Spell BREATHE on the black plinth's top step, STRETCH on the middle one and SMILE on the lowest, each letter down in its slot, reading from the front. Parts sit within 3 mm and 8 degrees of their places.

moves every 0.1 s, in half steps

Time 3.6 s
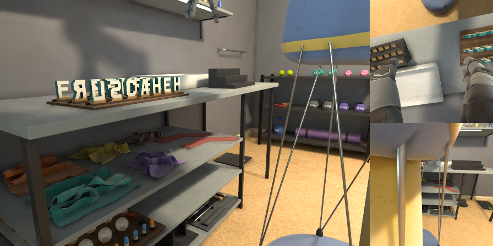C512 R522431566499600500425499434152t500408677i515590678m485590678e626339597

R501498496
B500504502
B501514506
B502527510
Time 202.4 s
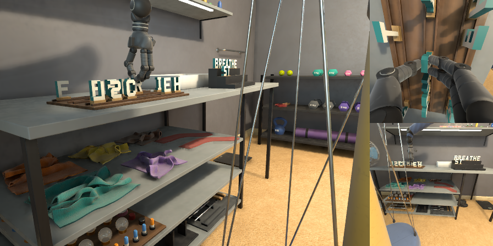C512 R452501497490599507580512442012t500467676i515501673m485501673e532375560

hold
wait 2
R500496498
R500482498
R504464501e503472509
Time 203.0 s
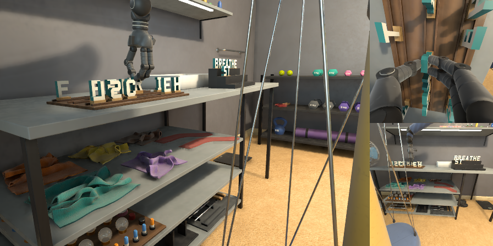C512 R452499497490599507580513442012t500467676i515501672m485501672e532374560

R514442513e515458519
R529426530
R552426552
R570434574
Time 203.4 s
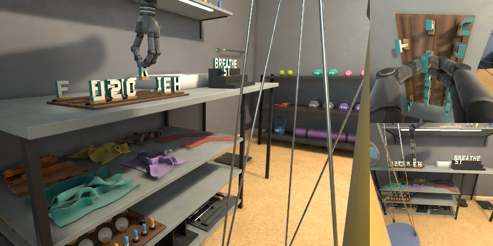C512 R460485506489599507580513442012t500467676i515501672m485501672e540364568

R582452586500500500500
R587468595502498500500e622466554
R591482595502498500500
R591484595
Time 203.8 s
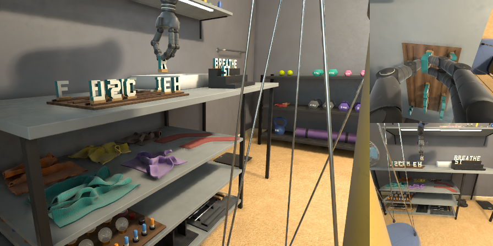C512 R478479527488599508581515443012t500467676i515501672m485501672e566357580

R591488593500498500500
R591488595502498500500e641482527
R592484598e641480519
R591478595502500502500e639478509
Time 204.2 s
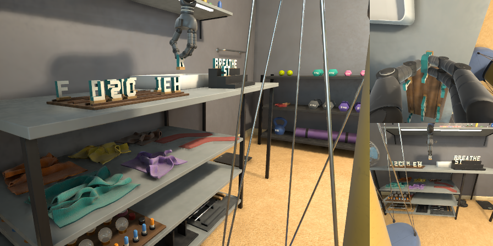C512 R498476549487599509581516444012t500467676i515501672m485501672e595353586

R589472595502498502500e642476503
R589468595e639478496
R589470593502498500500e630482489
R587472593504498503500e629484482
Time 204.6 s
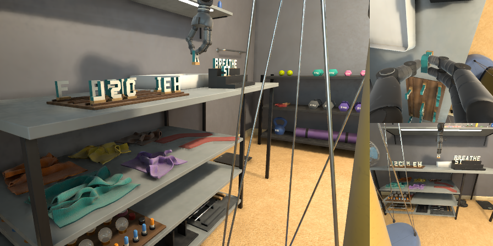C512 R517470571485598509582518445012t500467676i515501672m485501672e625348585

R589478595e624490477
R591482595e612496473
R591484595502498502500e605496468
R591486595e599496467
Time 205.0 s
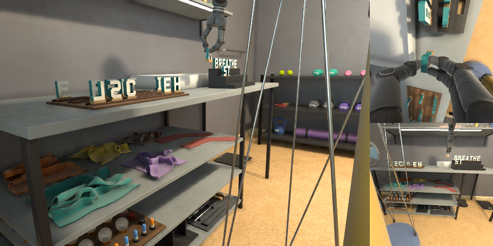C512 R536467593483598510582520447012t500467676i515501672m485501672e650346580

R591490595e587496469
R589492595504498503500e575496469
R589496595
R589500595
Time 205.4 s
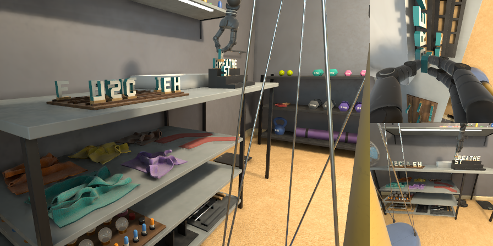C512 R555466614481598511582522448012t500467676i515501672m485501672e667345573

R587508591502500500500
R579514583
R560526562502500500500
R538540537
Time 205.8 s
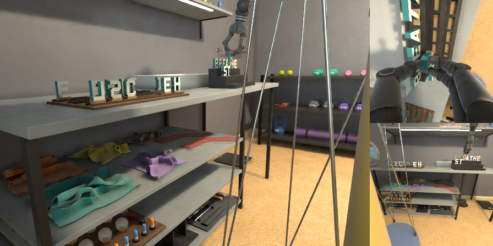C512 R570472631481598511582522448012t500467676i515501672m485501672e673347570

R516556513504500501500
R501564496e480512511
R494552491e480506511
R495534493
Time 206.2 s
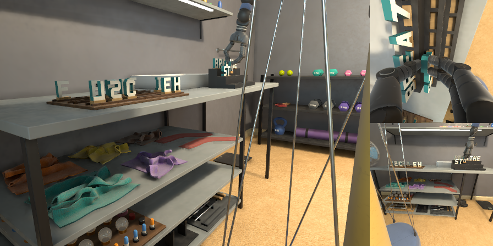C512 R570484632480597512583523448012t500467676i515501672m485501672e670348572

R499514494
hold
R499496494500500502500
hold
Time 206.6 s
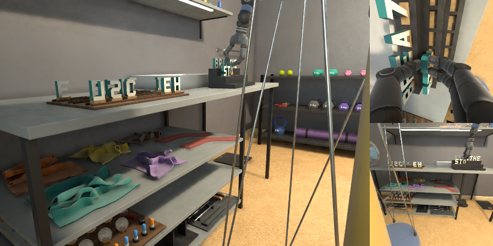C512 R570486632480597512582524448012t500467676i515501672m485501672e670349572

hold
R502498498504498499500
R507500497507498497500
R505502497
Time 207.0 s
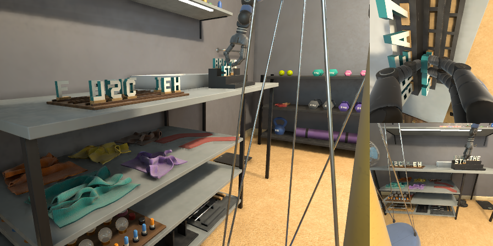C512 R571486632481597514583524450012t500467676i515501672m485501672e671349571

R503502496
R500504498
R500508498
R498510498
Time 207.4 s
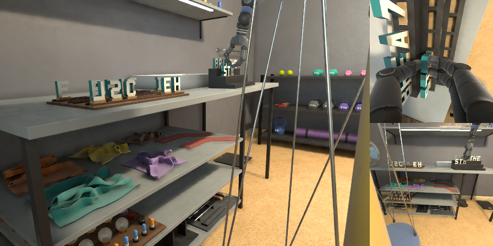C512 R571489632481597514583524450012t500467676i515501672m485501672e670350572

R499510496
R499506496
R501500496
hold
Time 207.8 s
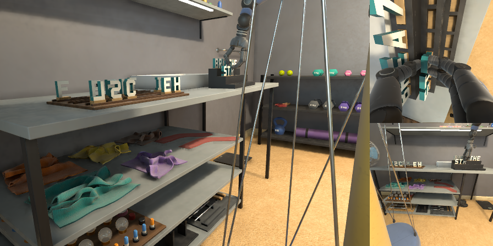C512 R571490632481597514583524450012t500467676i515501672m485501672e669350572

hold
Rt500496501i500505503m500505503
Rt500494501i500506503m500506503
Rt500493501i500506503m500506503
Rt500498500i500505502m500505502
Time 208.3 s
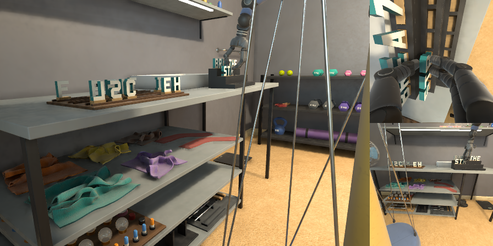C512 R571490632481597514583524450023t500461677i515506675m485506675e669350572

Rt500502500i500503502m500503502
Rt500504499
Ri500502501m500502501
Ri500502501m500502501
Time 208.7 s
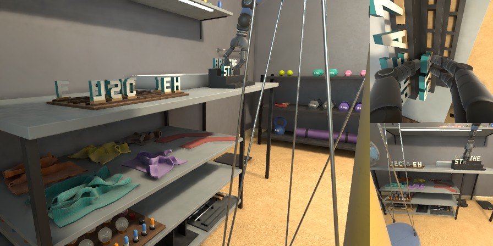C512 R571490632481597514583524450023t500464676i515509677m485509677e669350572

hold
Rt500500501i500501501
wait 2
R499476496
R497456493t500500499
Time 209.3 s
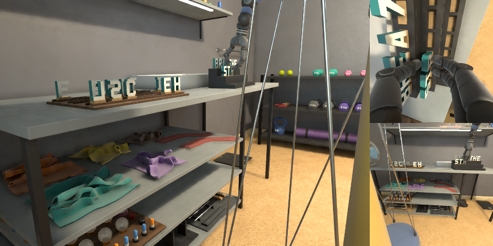C512 R571487632481597514583524450024t500464677i515511678m485510678e670350572

R489436484
R477428471
R456436451
R437452430498502498500
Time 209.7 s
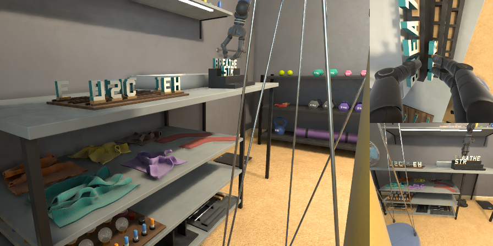C512 R566475626480597515583525450024t500464676i515511678m485510678e673347570

R422472413e460496521
R414486403e444494527
R412494399498500498500
R411498397496500497500
